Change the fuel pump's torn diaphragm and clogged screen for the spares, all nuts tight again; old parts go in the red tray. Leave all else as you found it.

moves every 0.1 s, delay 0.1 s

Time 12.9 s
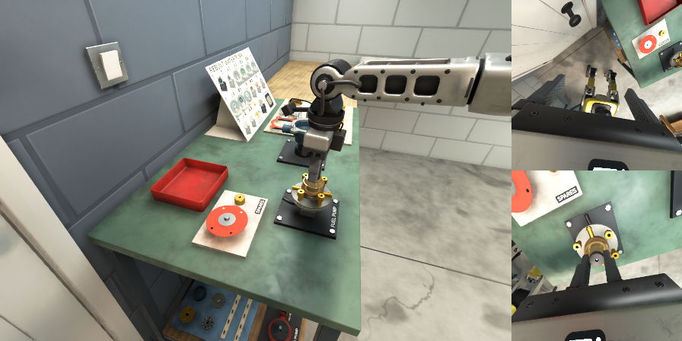C536 R539588359500600500535500594025e594524314 L438506289500600500590500543110e419473223 E475536

R501500500500441500500
R501500500500441500500
R501500500500441500500
R501500500500441500500
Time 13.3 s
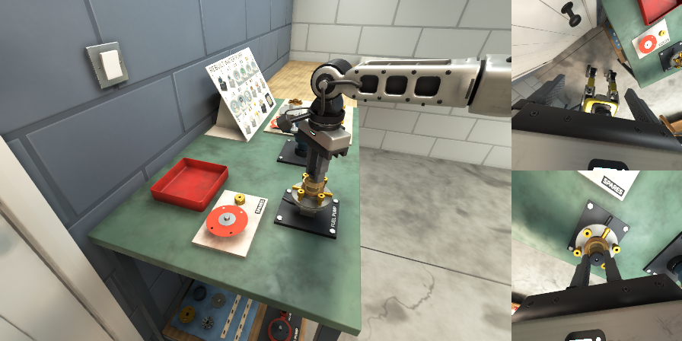C536 R539588359500600500450500586025e594524313 L438506289500600500590500543110e419473223 E475536

R501500500500441500500e500500500
R500500501500441500500
R500500501500441500500
R500500501500441500500
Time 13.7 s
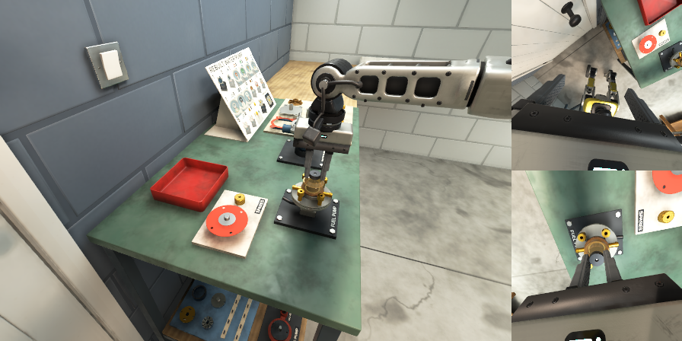C536 R539588359500600500404500527025e595525314 L438506289500600500590500543110e419473223 E475536

R500500501500441500500e500500500
R500500501500445500500
R500500501500466500500
R500500500500488500500
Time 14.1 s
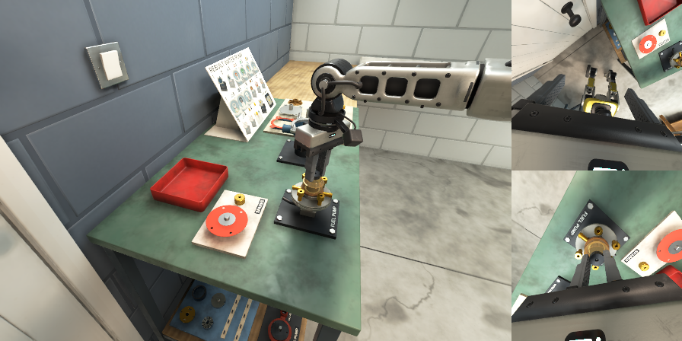C536 R539588359500600500420500439025e595526314 L438506289500600500591500543110e419473223 E475536

hold
hold
R500500501500524500511
R500500501500549500500
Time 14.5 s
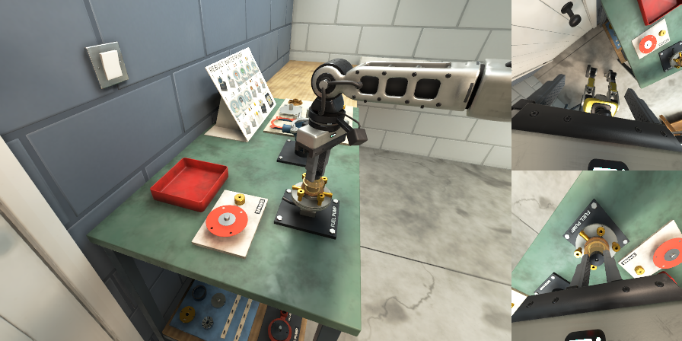C536 R539588359500600500421500439025e595526314 L438506289500600500591500543110e419473223 E475536

R500500500500559500500e499496500
R500500500500560500500
R499499500500559500500
R500500500500559500500
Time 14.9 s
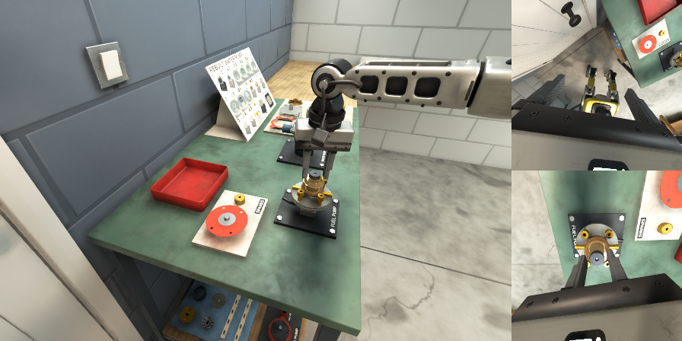C536 R539588359500600500401500511036e595525313 L438506289500600500590500543110e419473223 E475536

R500500500500560500500e499496500
R500500500500560500500
R500500500500559500500
R500500500500559500500
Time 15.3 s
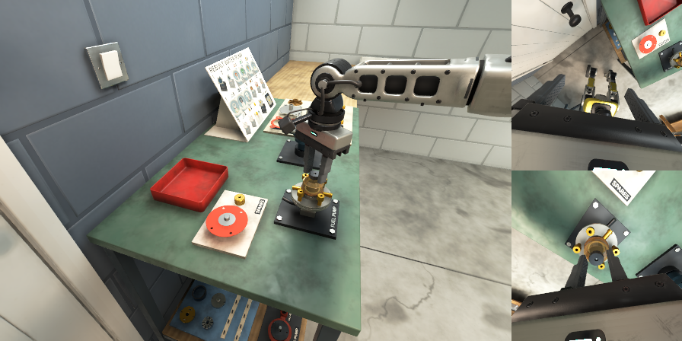C536 R539588359500600500445500584036e594524314 L438506289500600500591500543110e419473223 E475536

R500500500500560500500e500496499
R500500500500560500500
R500500500501559500500
R500500500500559500500
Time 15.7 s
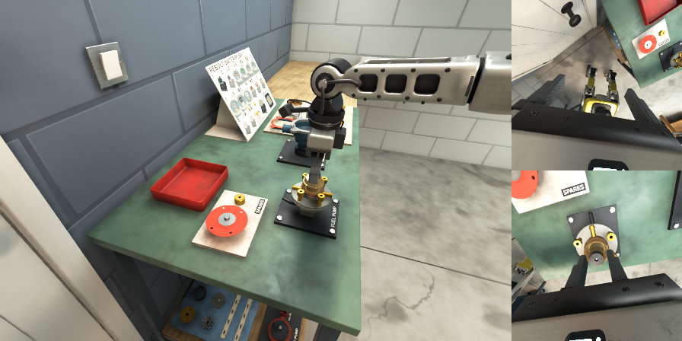C536 R539588359500600500541500591036e594523314 L438506289500600500590500543110e419473223 E475536

R500500500500559500500e500496499
R500500500500559500500
R500500500500560500500
R500500500500560500500
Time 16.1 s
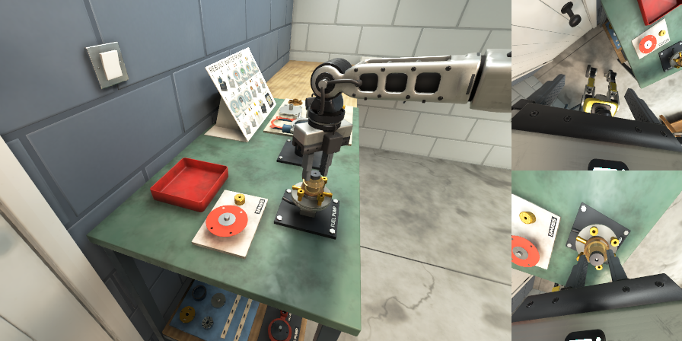C536 R539588359500600500596500526036e594522313 L438506289500600500590500543110e419473223 E475536

R500500500500559500500e500496499
R500500500500559500500
R500500500500559500500
R500500500500560500500e499497500
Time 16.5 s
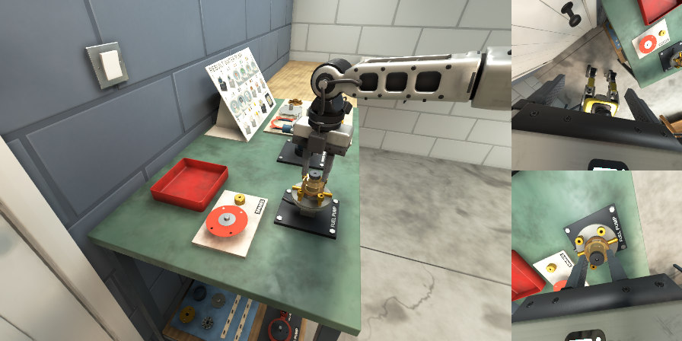C536 R539588359500600500581500442036e594522313 L438506289500600500591500543110e419473223 E475536

R500500500500560500500
R500500500500559500500
R500500499500559500500e498495500
R500500500500551500485
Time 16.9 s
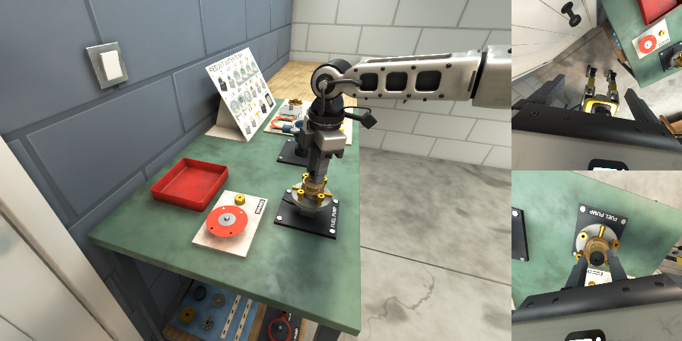C536 R539588359500600500506500400036e594521313 L438506289500600500590500543110e419473223 E475536

R500499500500510500500
R500500500500466500500
R500500500500445500500
R500500500500440500500e501503500
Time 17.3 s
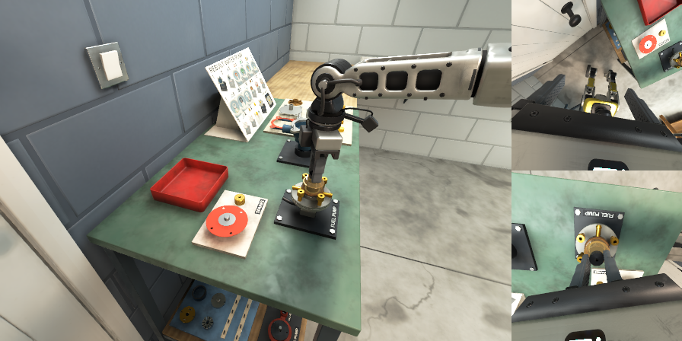C536 R539588359500600500510500401025e593520313 L438506289500600500590500543110e419473222 E475536

R500500500500440500500
R500500500500440500500
R500500500500440500500e500500500
R500500500500441500500
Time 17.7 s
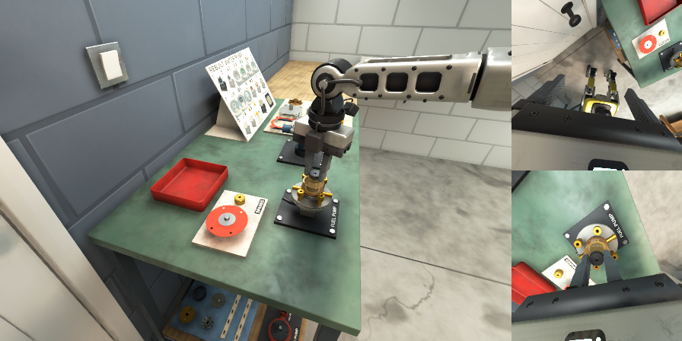C536 R539588359500600500577500437025e594522313 L438506289500600500590500543110e419473223 E475536

R500500500500441500500
R500500500500440500500
R500500500500440500500
R500500500500440500500e500500500
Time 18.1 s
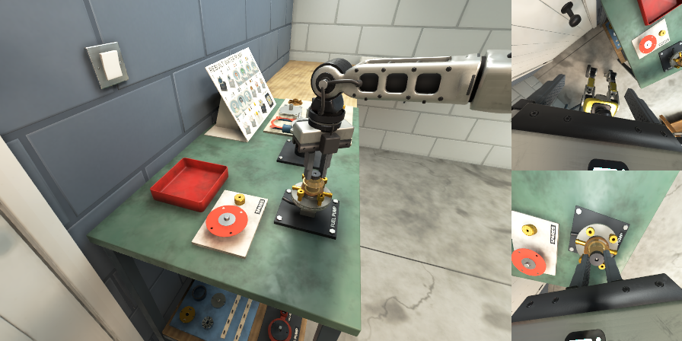C536 R539588359500600500595500531025e594523313 L438506289500600500591500543110e419473222 E475536

R500500500500440500500
R500500500500441500500
R500500500500441500500
R500500500500440500500e500500500
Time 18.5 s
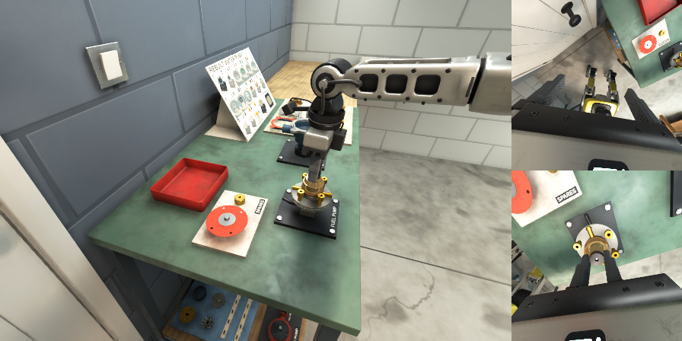C536 R539588359500600500536500593025e594524313 L438506289500600500591500543110e419473223 E475536

R500500500500440500500
R500500500500440500500
R500500500500440500500
R500500500500440500500e500500500
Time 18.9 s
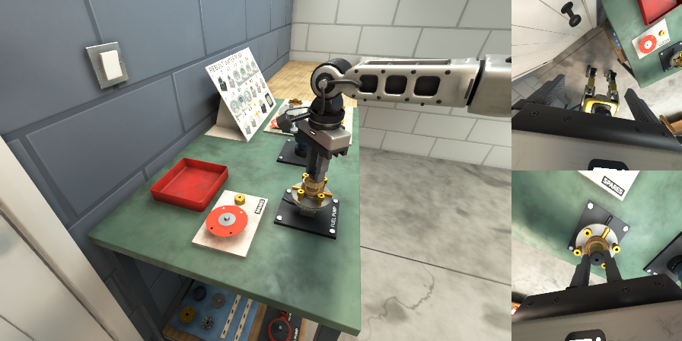C536 R539588359500600500450500586025e594524314 L438506289500600500590500543110e419473222 E475536

R500500500500441500500
R500500500500441500500
R500500500500440500500
R500500500500440500500
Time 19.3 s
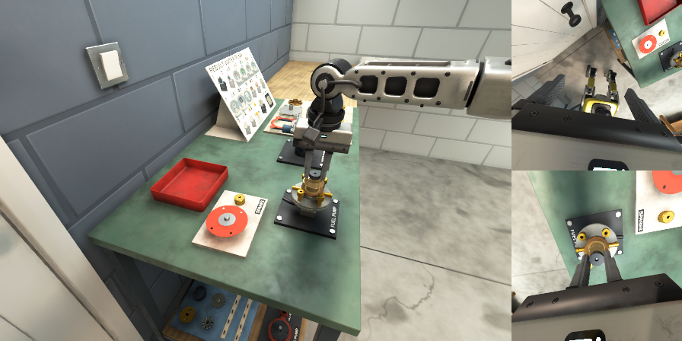C536 R539588359500600500401500515025e594525314 L438506289500600500590500543110e419473222 E475536

R500500500500440500500e500500500
R500500500500444500500
R500500500500465500500
R500500500500487500500
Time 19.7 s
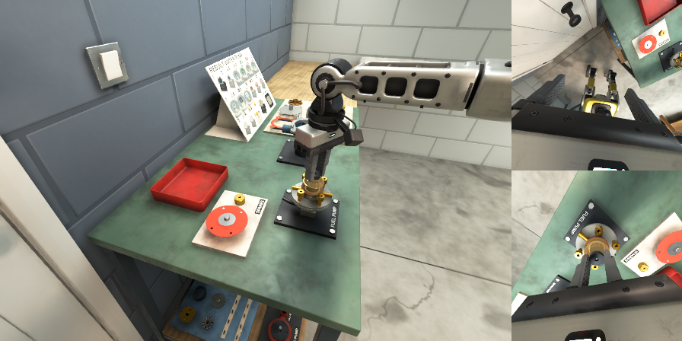C536 R539588359500600500418500443025e595526314 L438506289500600500590500543110e419473223 E475536

hold
hold
R500500500500525500511
R500500500500550500500e499496500
